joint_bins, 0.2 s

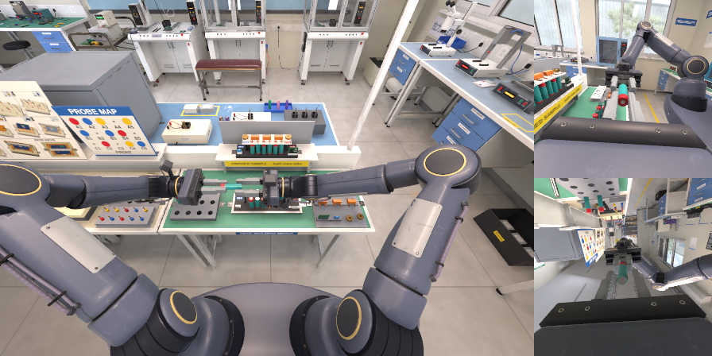R joints 21 51 37 113 73 44 -151, 416 86 215, 0 100 0, -100 0 0, 32. L joints 39 36 21 107 52 80 41, 417 137 217, 0 -100 0, -100 0 0, 17. Torso joints 537. Base. Head 0 50. Camera 50 1 696, 64 0 -77, 0 -100 0

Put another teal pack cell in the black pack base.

127 128 127 126 125 130 132 0 128 128 128 128 128 128 128 0 128 128 128 128 128 128
